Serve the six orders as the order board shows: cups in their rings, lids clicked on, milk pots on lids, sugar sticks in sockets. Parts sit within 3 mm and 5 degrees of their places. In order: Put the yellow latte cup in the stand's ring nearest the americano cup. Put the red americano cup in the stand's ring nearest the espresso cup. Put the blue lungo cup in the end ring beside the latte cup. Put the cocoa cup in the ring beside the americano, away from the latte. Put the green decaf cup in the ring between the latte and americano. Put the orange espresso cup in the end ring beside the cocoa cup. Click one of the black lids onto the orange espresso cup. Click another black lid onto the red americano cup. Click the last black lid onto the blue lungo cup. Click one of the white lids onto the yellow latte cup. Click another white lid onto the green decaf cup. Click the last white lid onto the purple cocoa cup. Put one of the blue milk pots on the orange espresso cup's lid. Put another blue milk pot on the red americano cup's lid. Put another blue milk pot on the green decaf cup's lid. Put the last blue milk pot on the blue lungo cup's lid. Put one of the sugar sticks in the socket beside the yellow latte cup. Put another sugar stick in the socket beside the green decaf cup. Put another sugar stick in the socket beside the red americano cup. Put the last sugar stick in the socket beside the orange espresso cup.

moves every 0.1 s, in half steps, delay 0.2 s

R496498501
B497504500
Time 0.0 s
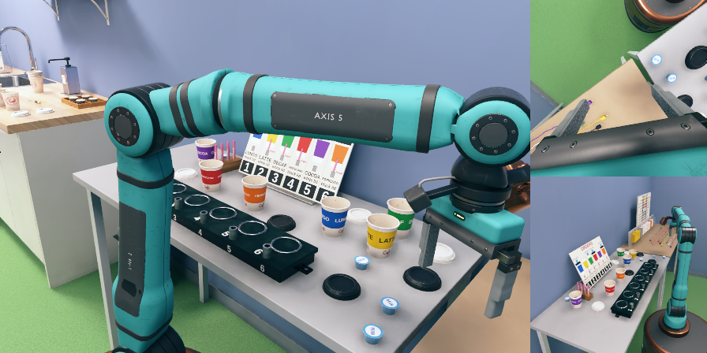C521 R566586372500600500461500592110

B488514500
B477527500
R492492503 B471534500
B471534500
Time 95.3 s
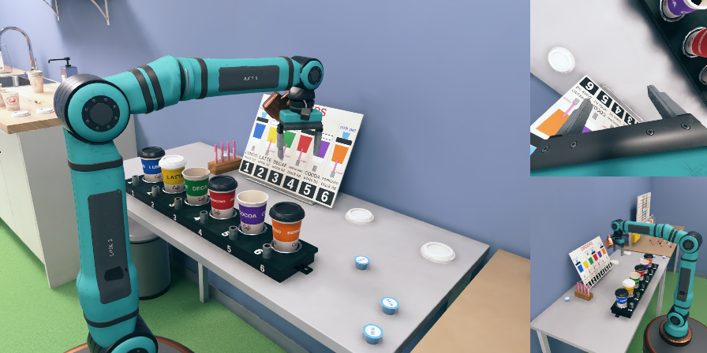C521 R526594534499600500405499470098

R638542476499456498500
R624572479499460498500
R608596480499466498500
R594616483499470498500
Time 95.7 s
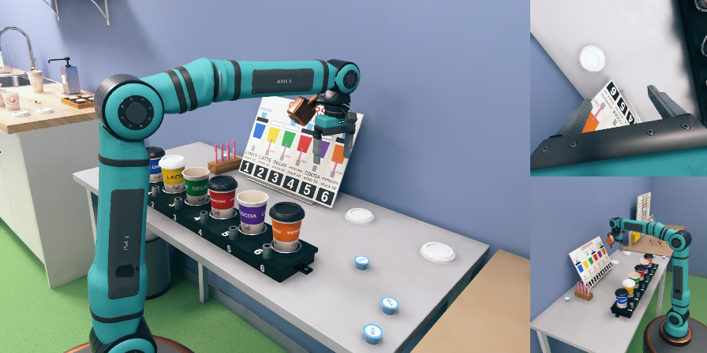C521 R550596530500600500416500446098

R580624486499474498500
R558618490499482498500
R536606493500488500500
R516580496
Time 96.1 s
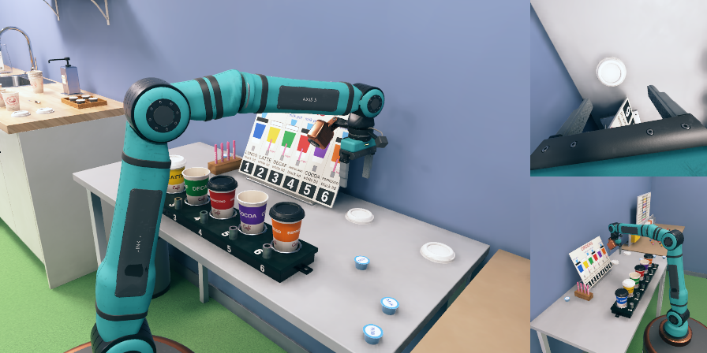C521 R566613528500600500427500432098

R506556498
R501532497
hold
hold
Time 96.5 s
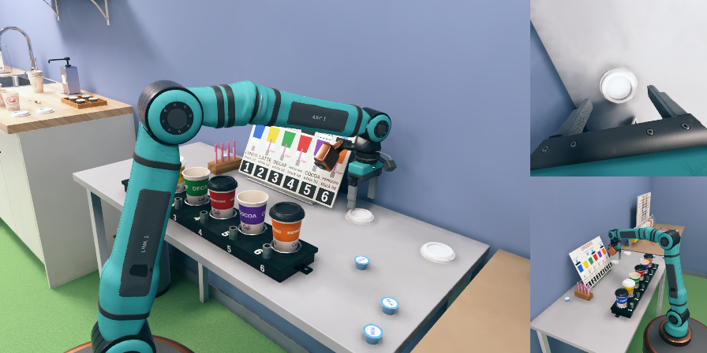C521 R571628527500600500430500428098

hold
R497498499
hold
R497500499
R498510501
R498522501
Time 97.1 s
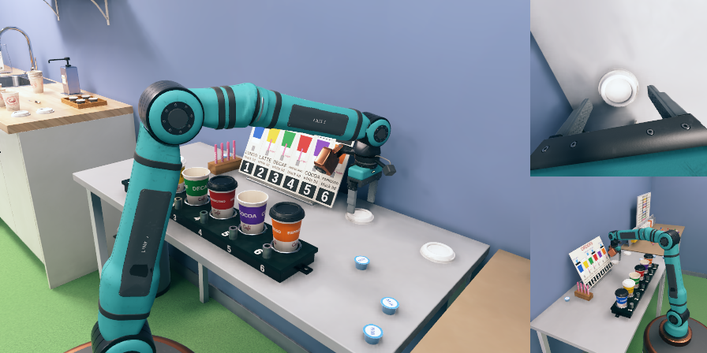C521 R571630527500600500430500428098

R498530501
R497530499
R499522498
R499514498
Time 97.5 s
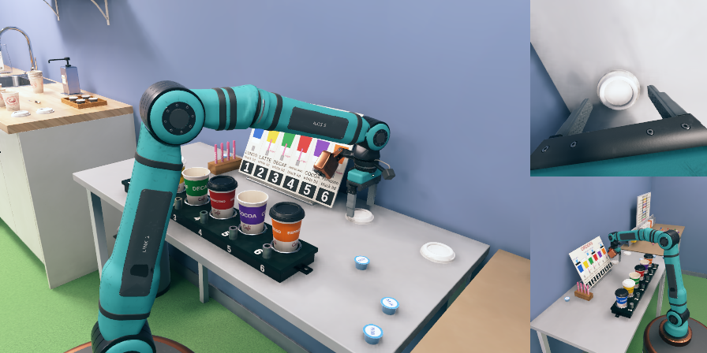C521 R571633527500600500430500428098

hold
R498502501
hold
R498498501499500498467
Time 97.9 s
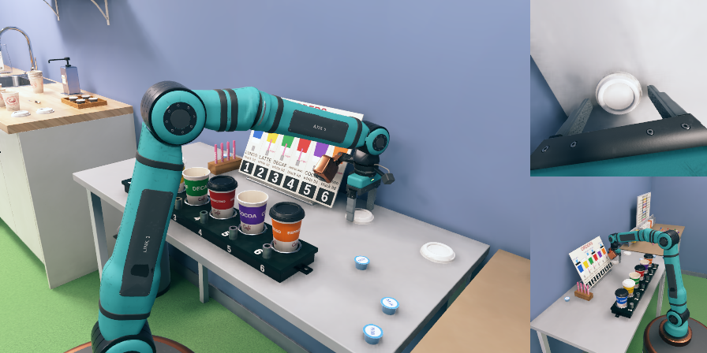C521 R571636527500600500430500428098

hold
hold
hold
hold
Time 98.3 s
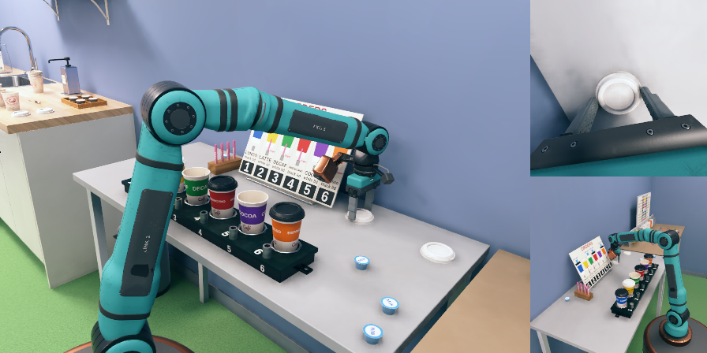C521 R571636527500600500430500428071

hold
R497486499
R497466499500500500490
R489436498500504500500
R474406499500508500500
R453386500500516500500
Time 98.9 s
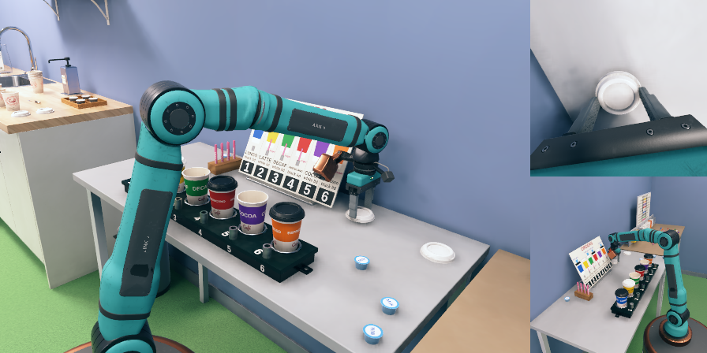C521 R571634527500600500430500428070

R432376501500522500500
R411388500500530500500
R390408501501536502500
R373434501501544502500
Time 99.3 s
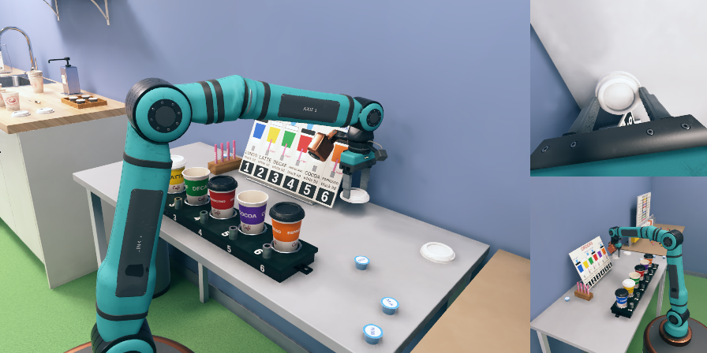C521 R564617527501600500424500435070

R360454501501548502500
R354466502500550500500
R354470502502550499500
R354472502502550499500
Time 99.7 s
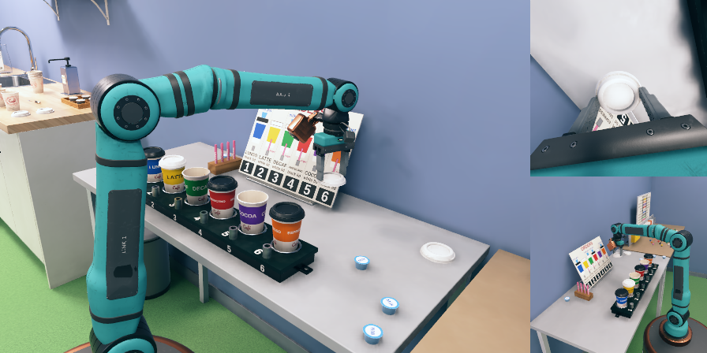C521 R544607528500600500411500454070

R354472502503550501500
R351472500501550502500
R351472500501550502500
R351472500501550502500
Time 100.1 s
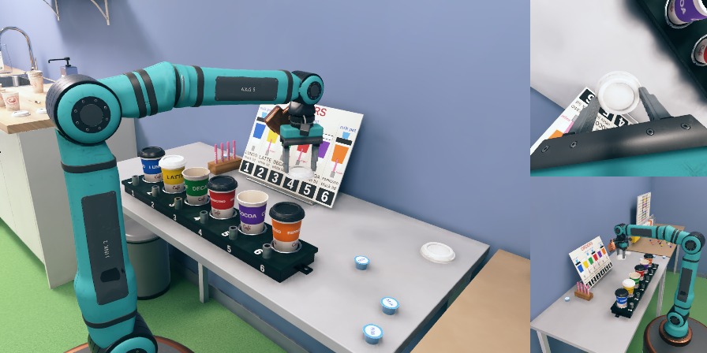C521 R522602528501600500402501480070

R354472502501550502500
R354472502501550502500
R354474502501550502500
R352478502501550502500
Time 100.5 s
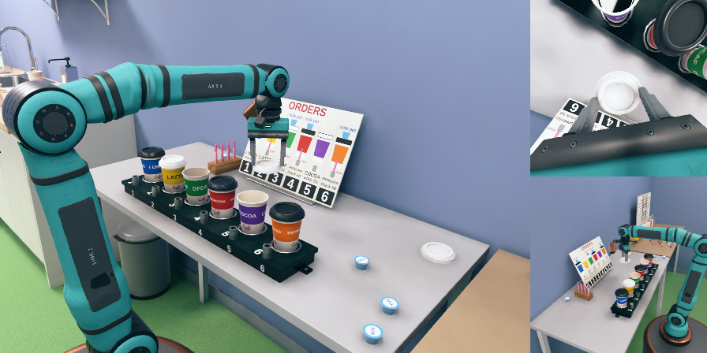C521 R499598529500600500400500507070

R351486500503550501500
R352492502502550499500
R353498500500550500500
R362502501501548502500
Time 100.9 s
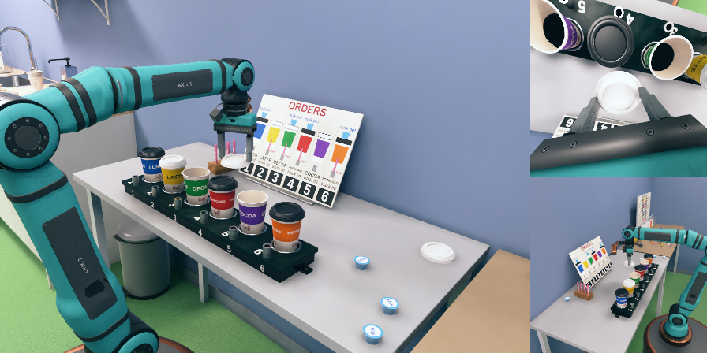C521 R476595529500600500406501534070

R379508501501542502500
R409514501501532502500
R443522501
R473522501
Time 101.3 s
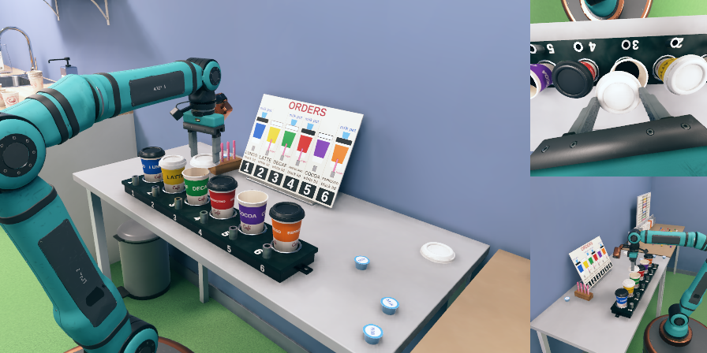C521 R455596529501600500418501557070

hold
hold
hold
hold
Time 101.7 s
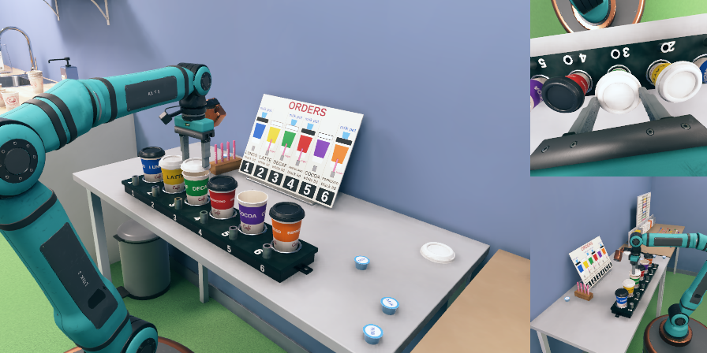C521 R450599529500600499421500561070

R498512501
R498524501
R498530501
R499530498502500499500
R499528498
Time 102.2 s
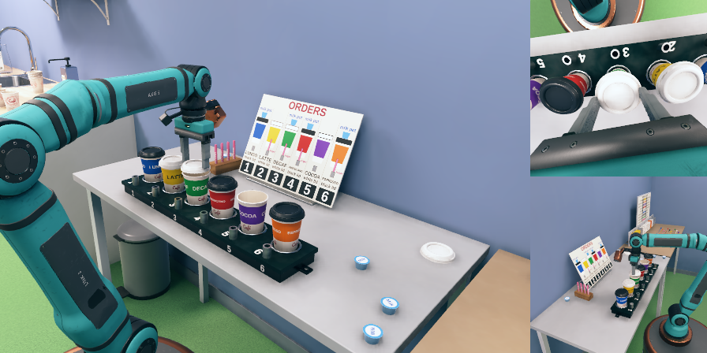C521 R450601530500600500421500561070

R497528499
R497528499
hold
R497516499
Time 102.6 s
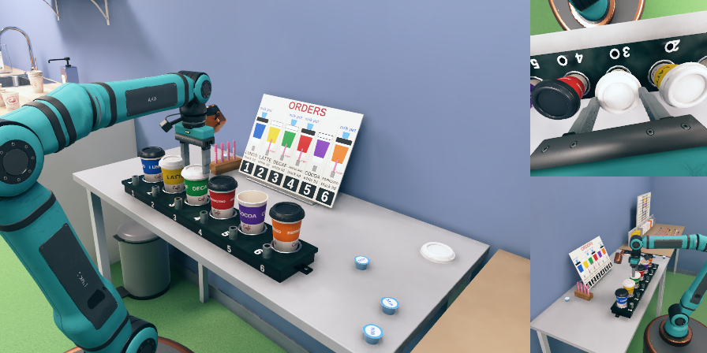C521 R450604530500600501421500561070

R497500499
R497498499
hold
hold
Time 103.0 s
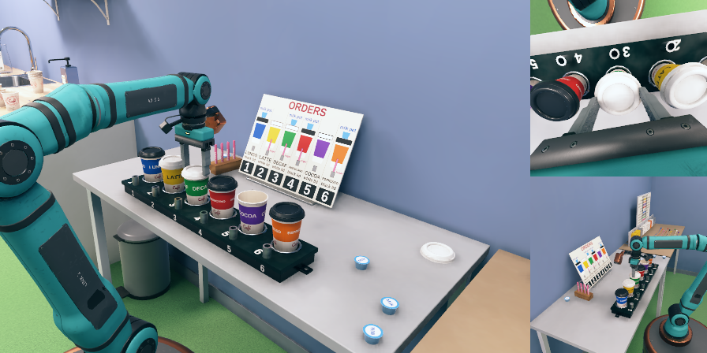C521 R450605530501600501421500562070

hold
R498498501498500501510
R500498500500500500506
hold
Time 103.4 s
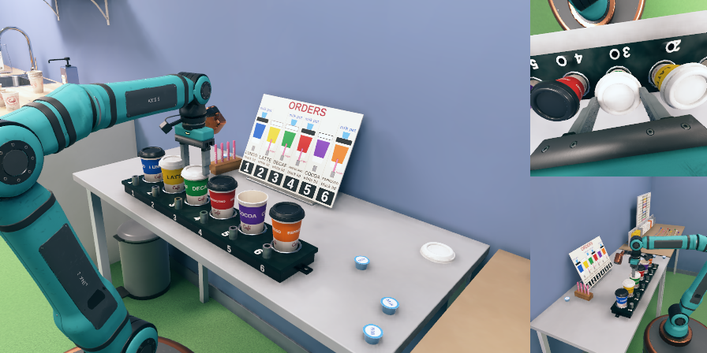C521 R450605530500600500421500561070

R499498498500500500500
R497498499
hold
hold
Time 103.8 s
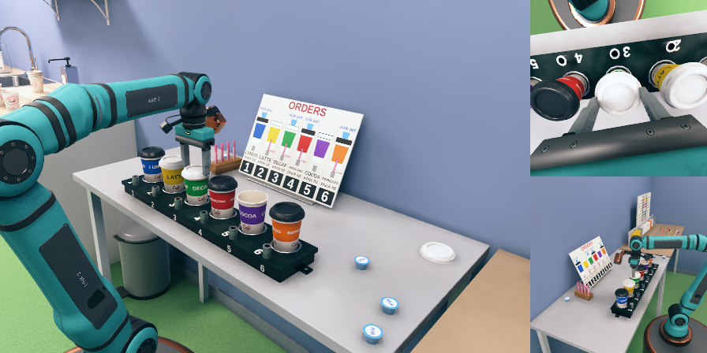C521 R451605530500600500421500561070

hold
R499486498
R499466498
R521450493
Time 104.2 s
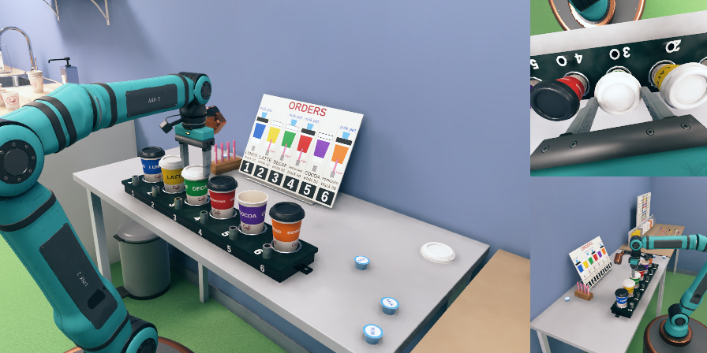C521 R450605530500600500421500561076

R555446482
R592458471500500500522
R620474461
R633488456
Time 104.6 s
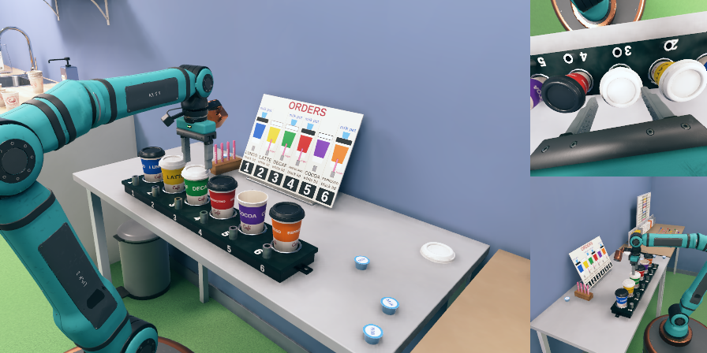C521 R453599529500600500421500561076

R641496454
R642504453
R642514451
R642522451
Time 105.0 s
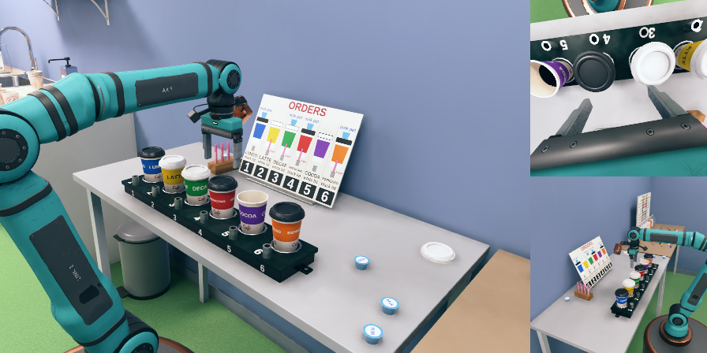C521 R473596523499600501421499561098

R642528451499502498500
R642530451
R640530452
R640530452
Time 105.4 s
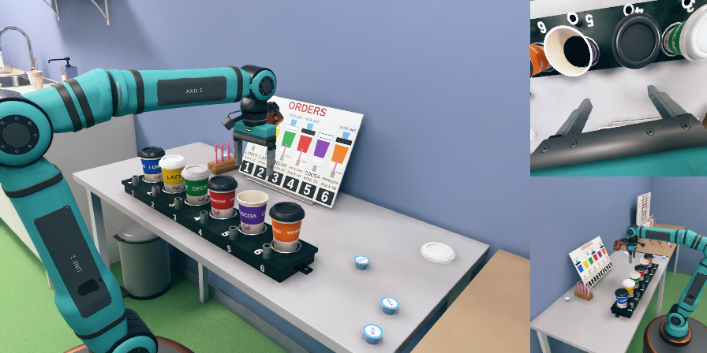C521 R495599516499600501421499562098

R641532454
R641534454
R642532453
R640532452
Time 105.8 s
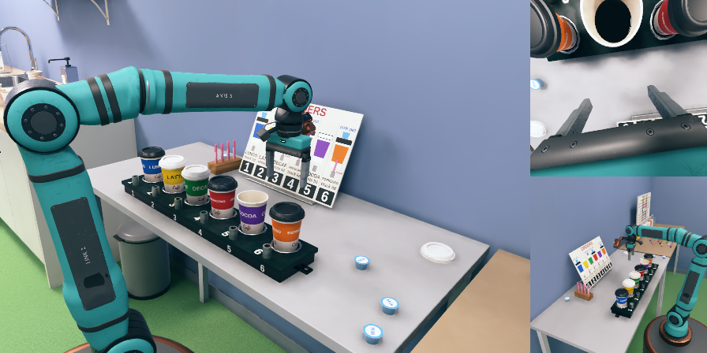C521 R517604509499600501422499562098

R642532451
R640532452
R641532454
R641532454
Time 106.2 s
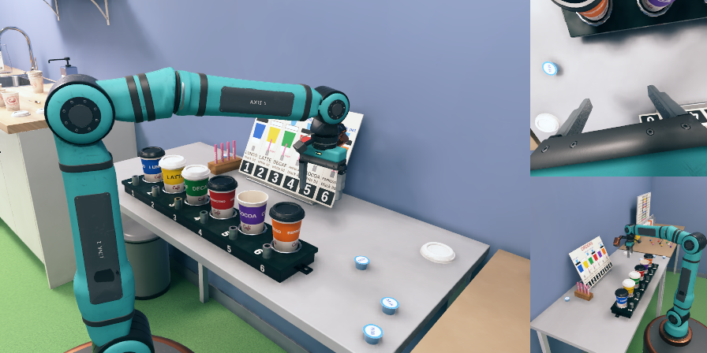C521 R539609501499600501422499562098

R641532454497502499500
R641532454
R641532454
R639532454
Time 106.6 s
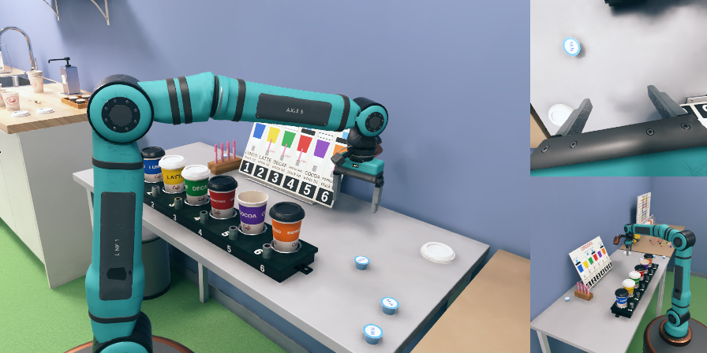C521 R561614494499600501422499562098

R639532454
R639532454
R639532456
R631532457
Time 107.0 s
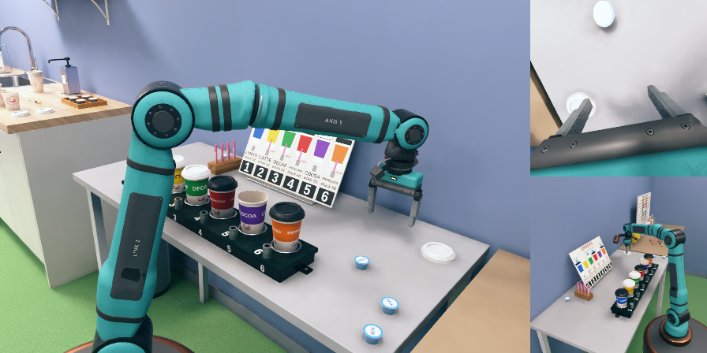C521 R583619487499600500422499563098

R614532463
R583530472
R548530485
R519524495
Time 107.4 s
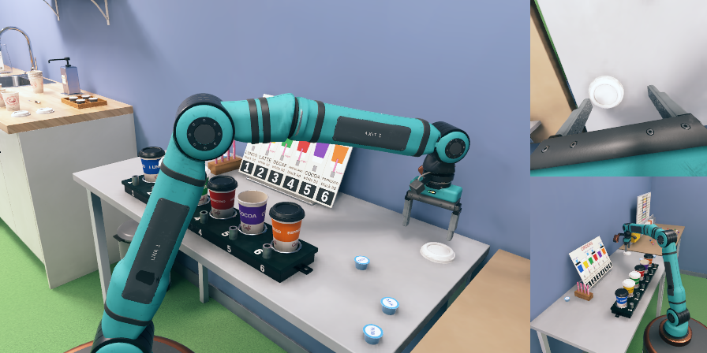C521 R604625480499600500422499563098

R504516499
hold
hold
R498498501
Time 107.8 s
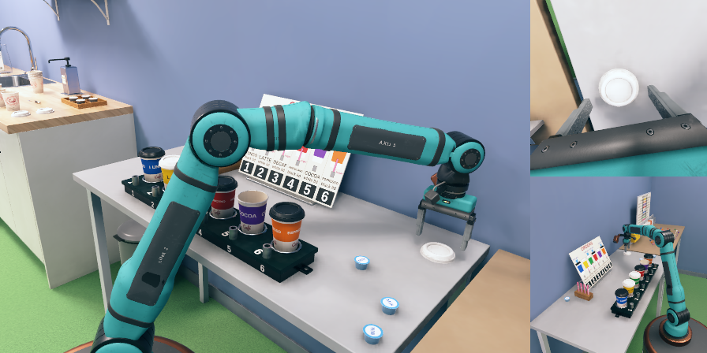C521 R610629478499600500422500563098

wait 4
R497496503
hold
hold
R497508503
R497520503
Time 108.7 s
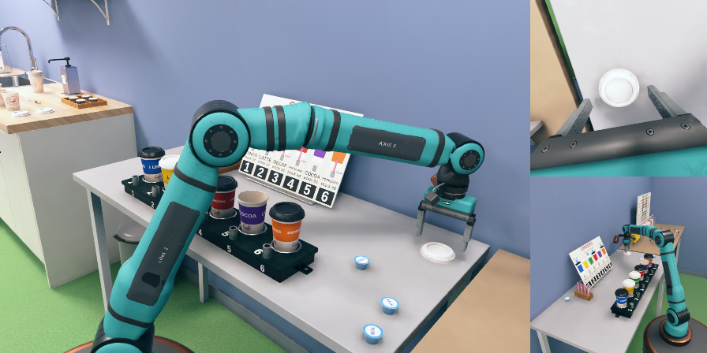C521 R610630478500600500422500563098

R499530503
R499530503
R498522501
R498514501
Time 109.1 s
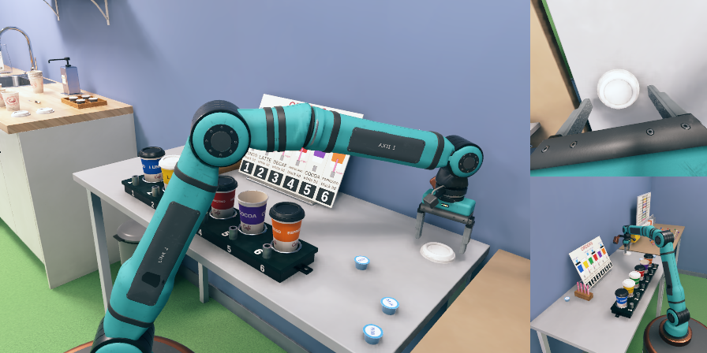C521 R610632479500600500422500563098

hold
hold
hold
R498498501500500500466
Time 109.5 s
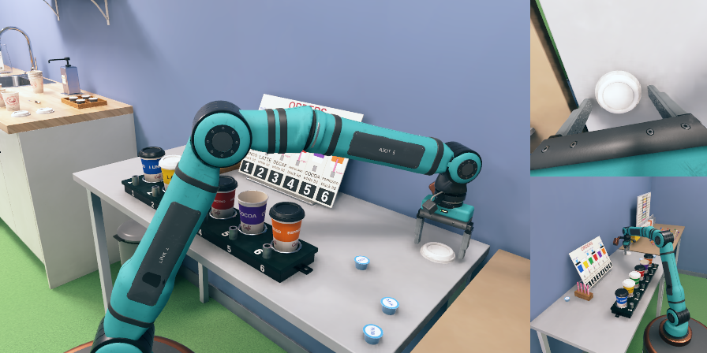C521 R610636479500600500422500563098

hold
hold
hold
R496486501
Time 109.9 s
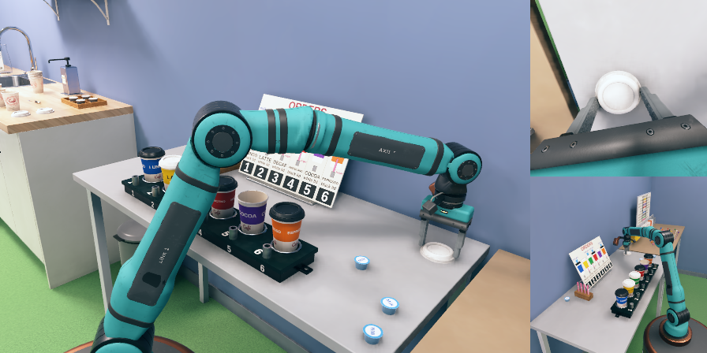C521 R610636479500600500422500563068

R496464501499500498495
R484434504
R462408505501502497500
R428400507
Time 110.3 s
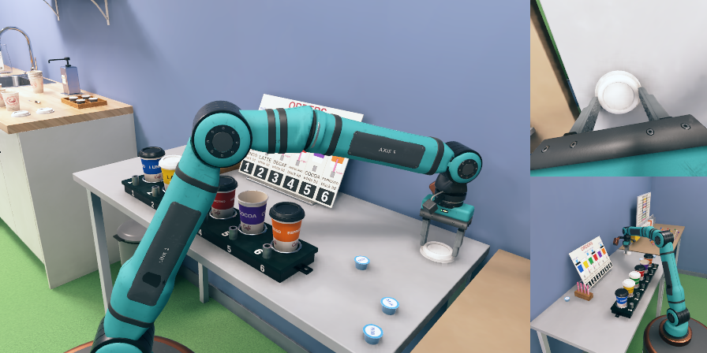C521 R610635479500600500422500563068

R393410509500502500500
R370426511500502500500
R358436513501504502500
R352440513501504502500
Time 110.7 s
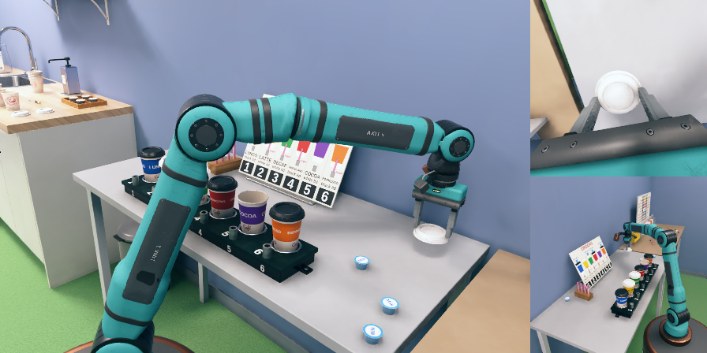C521 R602621479501600500423500563068

R352440513
R350440514500504500500
R350440514
R350440514
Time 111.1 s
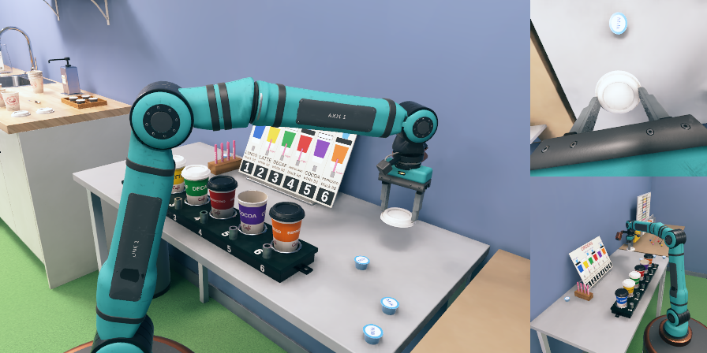C521 R580611481500600500424500565068

R352440513501504502500
R352442513
R352442513501504502500
R350446514
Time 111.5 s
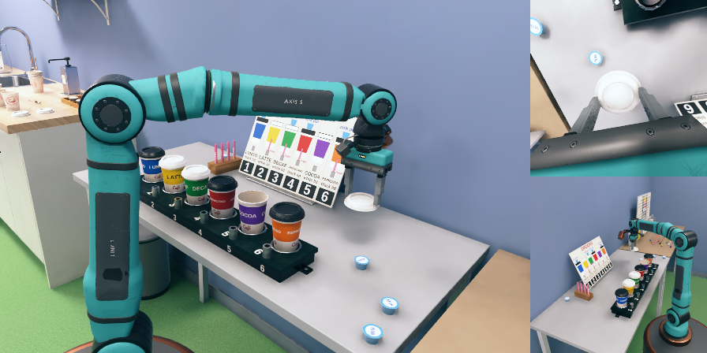C521 R557602484501600500425501566068

R347454513500504500500
R345466513
R343480512501504502500
R343490512
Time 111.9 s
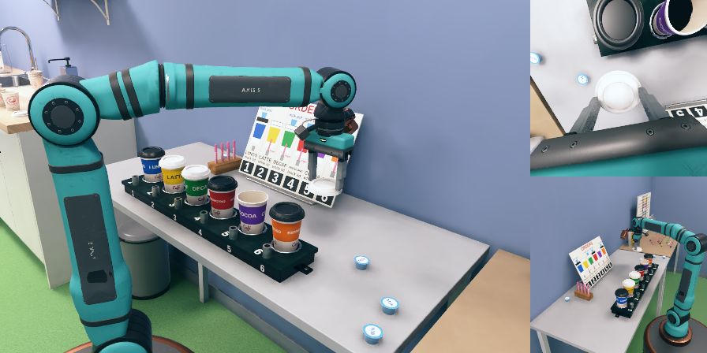C521 R534594486501600500426500567068

R341500513501504502500
R354512512
R374526511
R411538507
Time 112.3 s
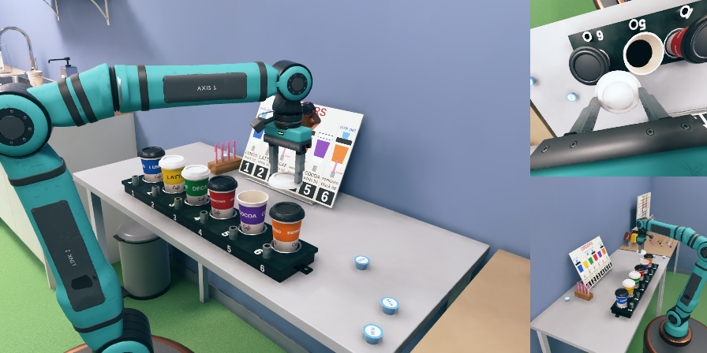C521 R509592488501600500427500569068

R448540504
R475532502
R492518501
hold
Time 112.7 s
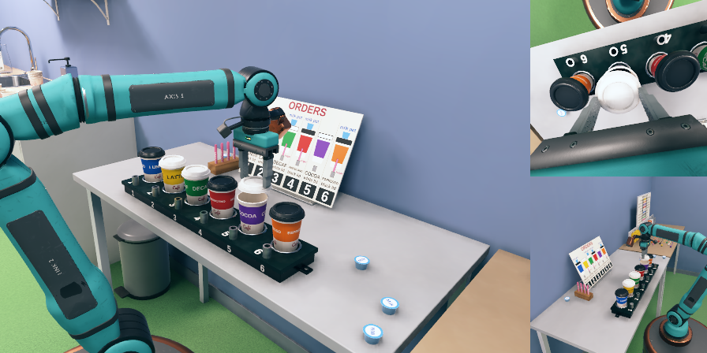C521 R493597489500600500428500569068

hold
hold
hold
R497498499
hold
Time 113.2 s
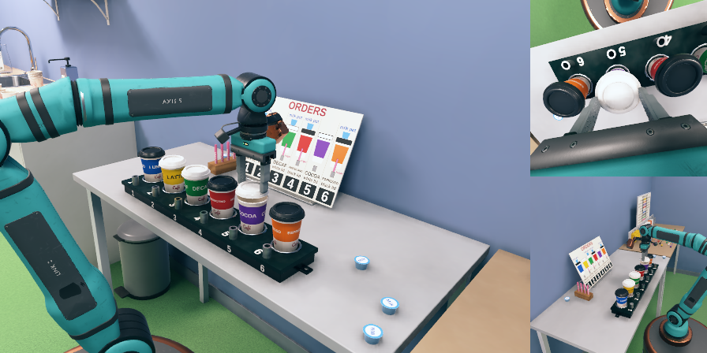C521 R492599490500600500428500569068

R499500496
hold
hold
R497498499
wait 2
R500510500
R500522500
R500530500
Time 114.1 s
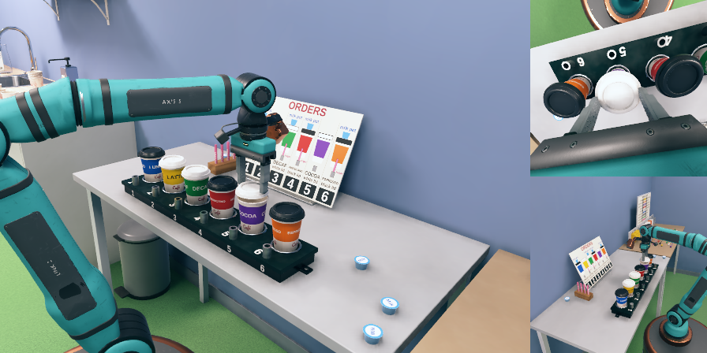C521 R492600489500600500428500569068

R500530500
R500528500
R500526500
R500528500
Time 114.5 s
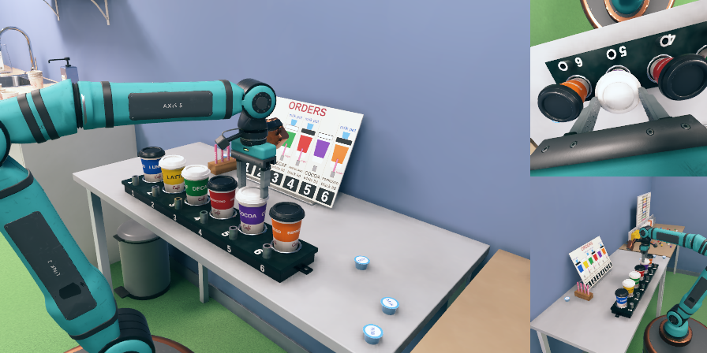C521 R492604489500600500428500569068

R500528500
R497518499
R497506499
R497504499
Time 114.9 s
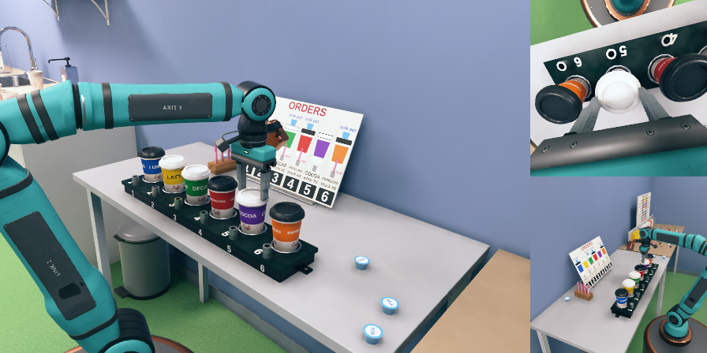C521 R492604489501600500428500569068

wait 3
R498500501
R498498501
hold
R497498499500502500510
R497498499500502500508
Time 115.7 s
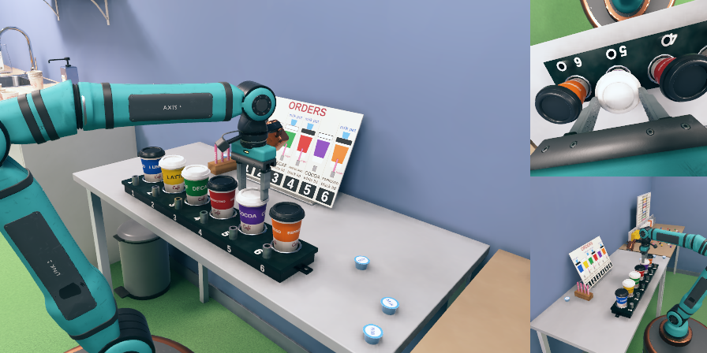C521 R492604489500600500428500569068

hold
R499496498500500500500
R499494498
R499478498
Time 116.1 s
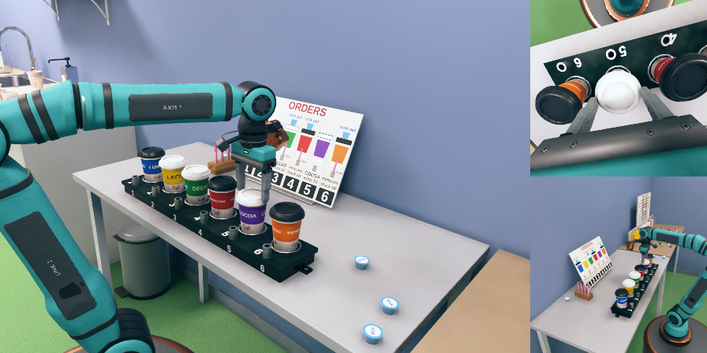C521 R492604489500600500429500570076

R506460494
R532452470
R562456442500500500489
R591470416
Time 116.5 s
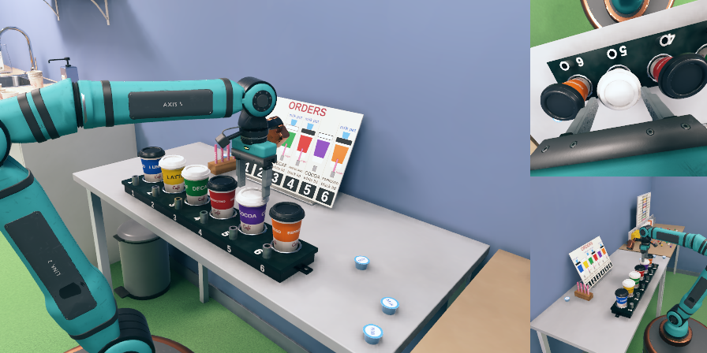C521 R493601489500600500428500570076

R605482401
R613492394
R614496391
R616500390
